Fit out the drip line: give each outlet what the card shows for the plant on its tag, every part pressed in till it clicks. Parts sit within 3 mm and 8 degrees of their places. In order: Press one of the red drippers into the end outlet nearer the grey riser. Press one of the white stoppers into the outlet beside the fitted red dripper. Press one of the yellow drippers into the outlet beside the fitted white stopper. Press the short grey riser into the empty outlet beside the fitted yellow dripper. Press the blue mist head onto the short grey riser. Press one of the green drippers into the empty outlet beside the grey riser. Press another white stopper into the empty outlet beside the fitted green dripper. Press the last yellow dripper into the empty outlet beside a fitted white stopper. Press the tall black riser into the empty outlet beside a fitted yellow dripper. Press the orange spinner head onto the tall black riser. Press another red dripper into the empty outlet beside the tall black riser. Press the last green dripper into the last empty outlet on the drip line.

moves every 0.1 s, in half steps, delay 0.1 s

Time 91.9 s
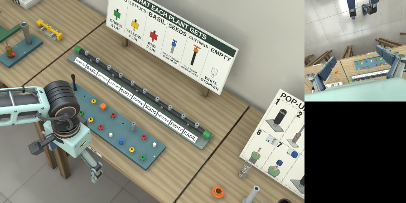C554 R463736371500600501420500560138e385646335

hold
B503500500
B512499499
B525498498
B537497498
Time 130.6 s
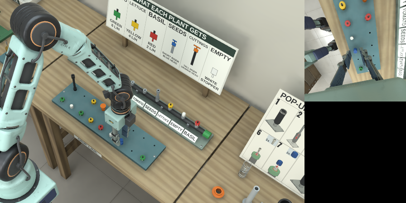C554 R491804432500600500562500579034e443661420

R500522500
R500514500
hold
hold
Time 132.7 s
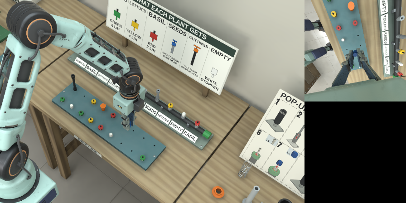C554 R498792443500600500562500579013e440660421

R559450576
R560456579
R560464581
R557468582
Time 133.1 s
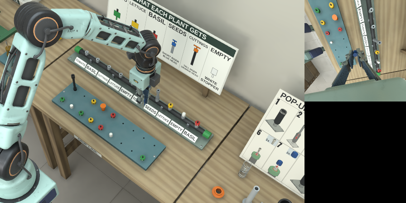C554 R511780459500600499562501579013e443666427

R550478569
R542486555
R527494538
R516500523
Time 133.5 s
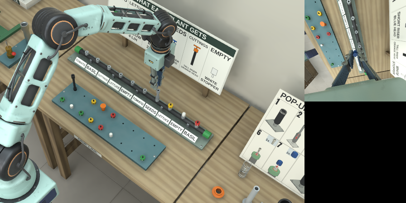C554 R522775474499600499562501579013e450676433

R508504512
R504506503
R500508498
hold
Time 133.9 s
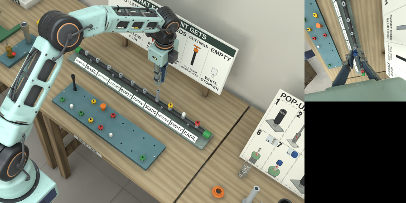C554 R524775477500600500562500579013e452678435

R500502500
hold
hold
R500520500
R498538498
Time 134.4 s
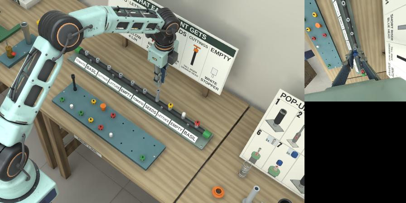C554 R524776477500600500562500579013e452678435

R498542500
R500532500
R500530500
R500530500
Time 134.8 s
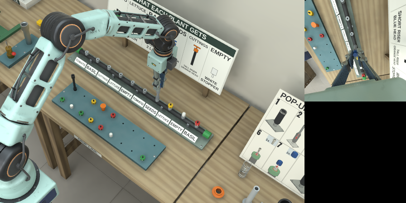C554 R524784477500600500562500579013e454681437

R500530500
R500538498
R500540498
hold
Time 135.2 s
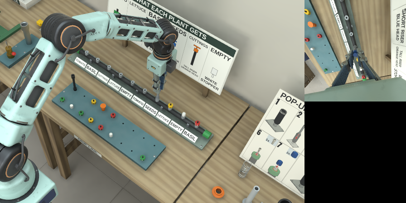C554 R524787477501600501562499579014e454682437

hold
hold
R500512500
R500498500
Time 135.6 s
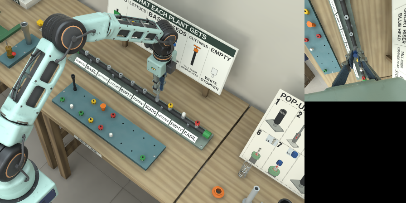C554 R524788477501600501562499579013e455683437

R500494500
hold
hold
R500494500500500500520
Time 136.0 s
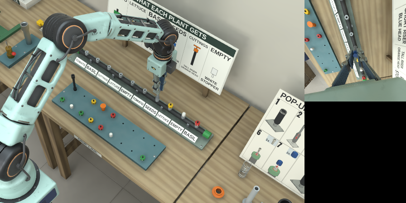C554 R524788477500600500562500579013e454683437

hold
hold
R498496498
hold
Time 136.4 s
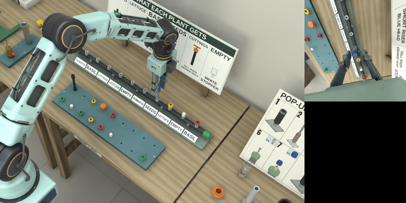C554 R524787477500600500562500579033e454682437

hold
R500492500
R500476500
R498462489
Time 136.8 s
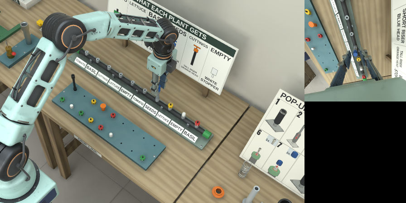C554 R524786477500600500562500579033e454682437

R494452468e479466482
R487464442
R482490423
R481514411
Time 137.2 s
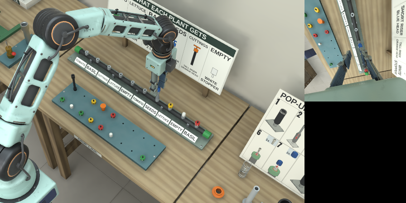C554 R522778468500600500562500579033e450675433

R481524409
R481530411
R482532413
R482536413
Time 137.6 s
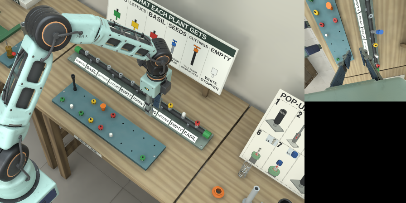C554 R518783449500600500562499579033e448667425

R482540415
R481542417
R481544419
R484540426
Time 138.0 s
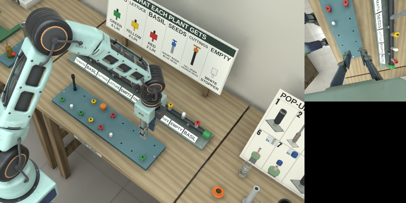C554 R514792430500600500562500579033e450663419

R486536436
R489530451
R494520468
R495512483
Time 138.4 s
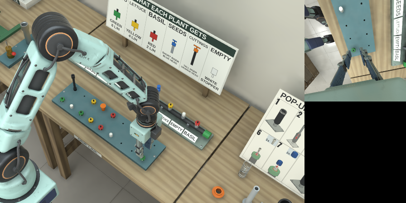C554 R511800418500600500562500579033e454663415

R499508496
R500506500
R500506500
hold
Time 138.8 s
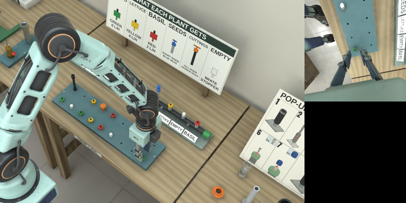C554 R511801417500600500562500579033e455664414

hold
hold
R498520500
R498536498
R500536498
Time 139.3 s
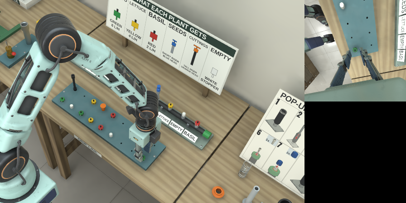C554 R510803416500600500562500579033e456664415

R500526500
R500514500
hold
hold
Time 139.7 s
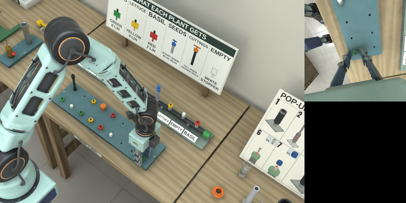C554 R511809416500600500562500579033e460668416

R498502502500500500467
hold
hold
hold
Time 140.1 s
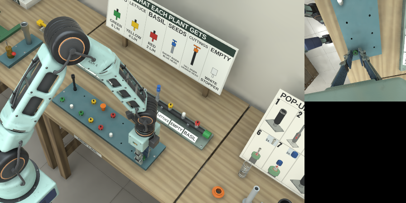C554 R510809416500600500562500579019e460667416

R500500498
hold
hold
hold
R500486500
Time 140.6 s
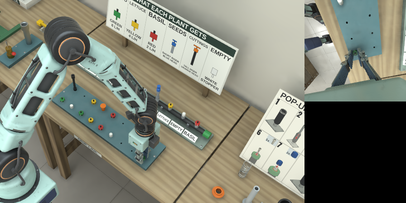C554 R510809416500600500562500579017e460668416

R501470504
R501454527
R502446553
R502446576
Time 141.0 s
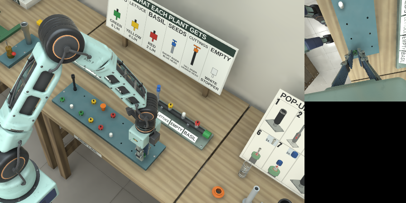C554 R510803418500600500562500579017e456665416

R502452586
R502458594
R502466598
R503474600
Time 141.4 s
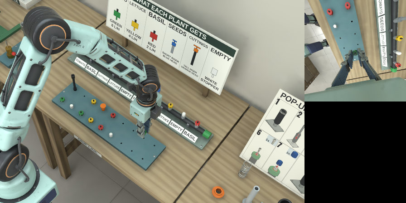C554 R511793436500600500562500579017e448664421

R503480600
R503484602
R500490604
R500494604
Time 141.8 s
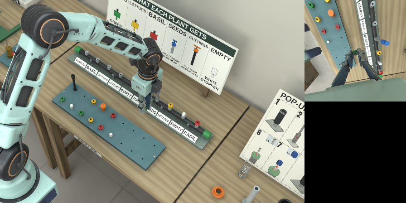C554 R511787458500600499562501579017e445669429

R503498600
R504504586
R501506567
R501506547
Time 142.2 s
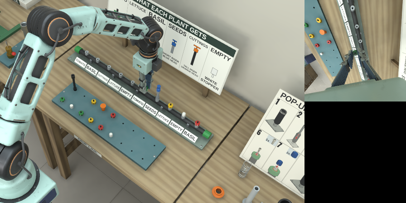C554 R512787480500600499562501579017e446678438

R501506529
R500506512
R500506502
R500504500
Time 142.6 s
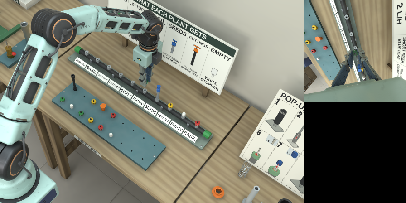C554 R512788487500600500562500579017e447682441

R502504500
hold
hold
hold
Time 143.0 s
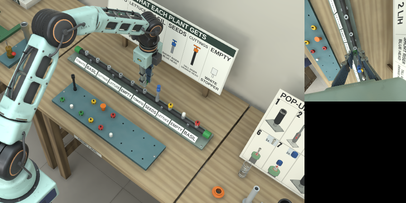C554 R512789487500600500562500579017e447682441

R498520500
R498538500
R500542500e501520515
R500534500
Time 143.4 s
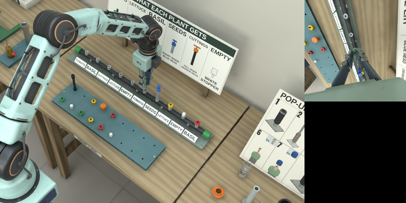C554 R512794487500600500562500579017e448684442

R500530500
R498530500
R500530500
R500536500
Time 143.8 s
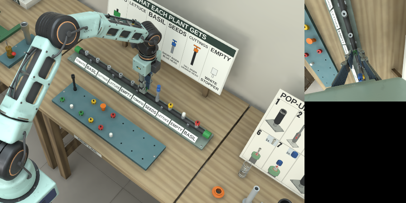C554 R511799487500600500562500579017e448687444

R500538500
hold
hold
hold
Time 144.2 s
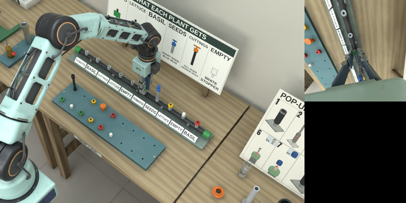C554 R511801487500600500562499579017e449688444

R500512500
R500498500
R500496500
hold
hold
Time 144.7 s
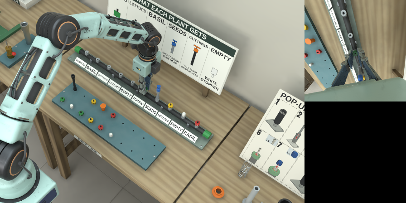C554 R512801487500600500562500579017e448687444

R500496500500500500517
hold
hold
hold
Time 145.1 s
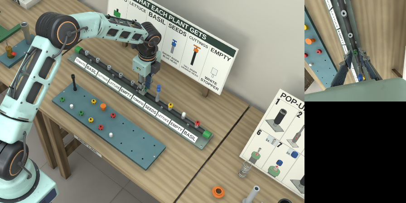C554 R511800487500600500562500579032e448687444

R500500500
hold
R500492500
R500476500
R492462488
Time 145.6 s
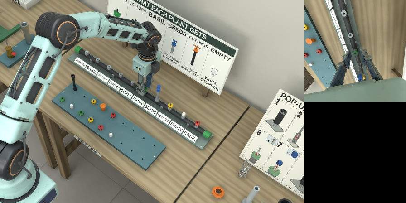C554 R512799487500600500562500579034e448687444

R480454468
R466466445
R455486428
R450504421
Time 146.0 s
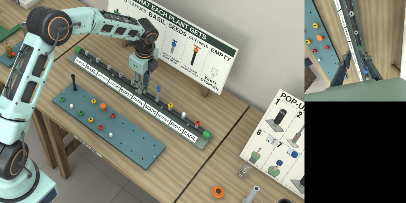C554 R507791480500600500562499579034e444677439

R450512423
R450518421
R450522423
R450524423
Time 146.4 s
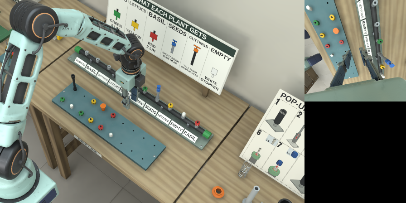C554 R497794463501600501562499579034e438667430

R450524423
R453524428
R461522439
R472518456
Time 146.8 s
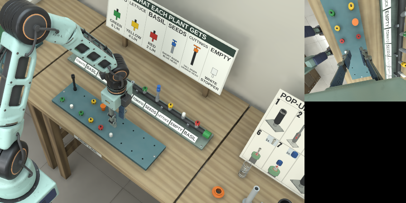C554 R486799447501600501562499579034e436661423

R481512470
R489508484
R497508493
R500508498
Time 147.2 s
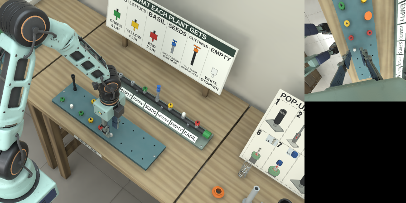C554 R481802440500600500562499579034e436659421

R500506500
hold
hold
hold
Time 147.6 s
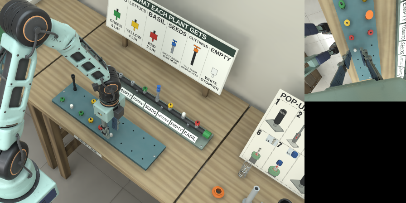C554 R481803439500600500562500579034e437660422

R498516500
R498530500
R498530500
R500522500
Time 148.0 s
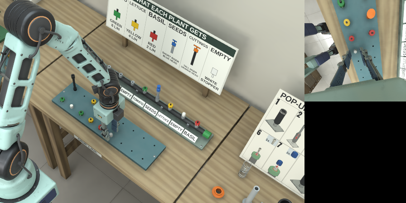C554 R481807439500600500562500579034e438661423

R500512500
hold
hold
R500500500500500500466
